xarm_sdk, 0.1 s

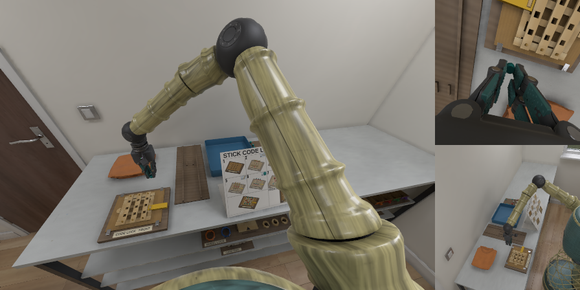R 697 160 969, 0 -1 -100, 8 100 -1, 14. Base. Camera 134 -23 1501, 77 -21 -60, -27 -96 0
arm.set_servo_cartesian([697.1, 159.7, 969.4, -179.5, 0.1, 175.3])
arm.set_gripper_position(109)
base.move(0.0, 0.0, 0.0)

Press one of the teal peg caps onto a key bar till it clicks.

arm.set_servo_cartesian([682.8, 212.4, 965.2, -179.8, 0.1, 175.3])
arm.set_gripper_position(3)
